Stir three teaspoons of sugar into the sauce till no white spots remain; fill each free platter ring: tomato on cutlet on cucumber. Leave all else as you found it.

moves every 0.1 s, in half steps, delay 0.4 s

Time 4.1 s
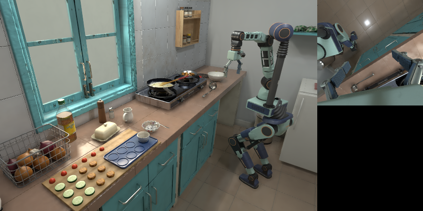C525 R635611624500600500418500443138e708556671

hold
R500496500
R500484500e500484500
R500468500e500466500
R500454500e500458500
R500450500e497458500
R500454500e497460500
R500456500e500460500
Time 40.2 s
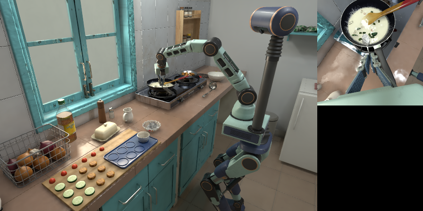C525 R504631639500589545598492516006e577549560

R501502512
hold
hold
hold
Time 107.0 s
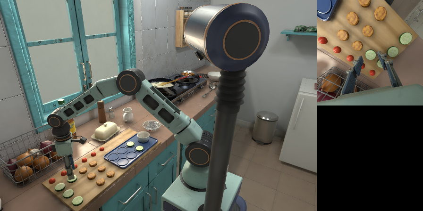C525 R396670437500600500531500405055e473559432

R495534496
R499528498
R500516500
R500506500
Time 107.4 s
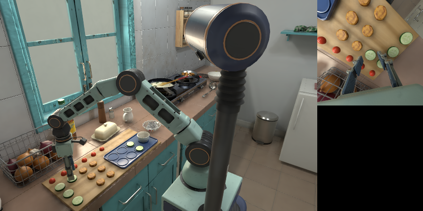C525 R396672437500600500531500405055e473560432

hold
R500500500500500500488
hold
hold
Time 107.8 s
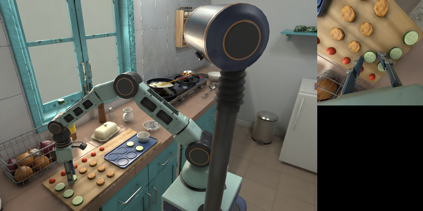C525 R395677437500600500531500405055e471563432

hold
hold
hold
R501478502
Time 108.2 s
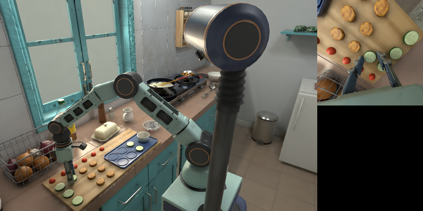C525 R395677437500600500531500405043e471563432

R508458507
R531456529
R555468551
R570482568
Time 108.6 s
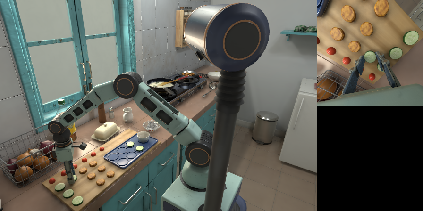C525 R395677437500600500531500405043e471563432

R575494574
R578500574
R576500573
R578500574
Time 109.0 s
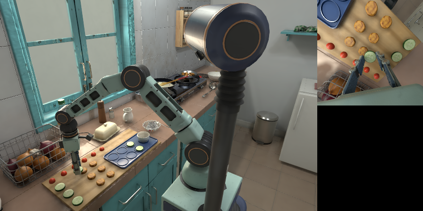C525 R406668447500600500531500405043e481554436

R578500574
R578500574
R575500571
R560502557
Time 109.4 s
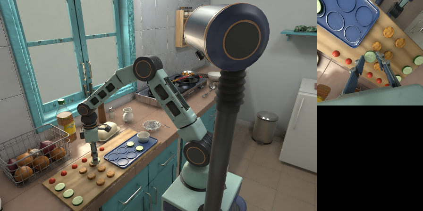C525 R420669461500600500531500405043e489549440

R540502540
R521500522
hold
hold
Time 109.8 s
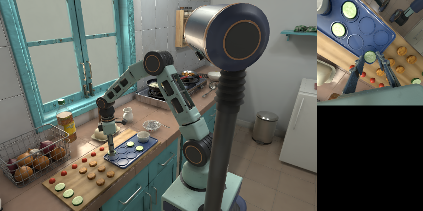C525 R437669477500600500531500405043e498545445

hold
hold
hold
R510504513
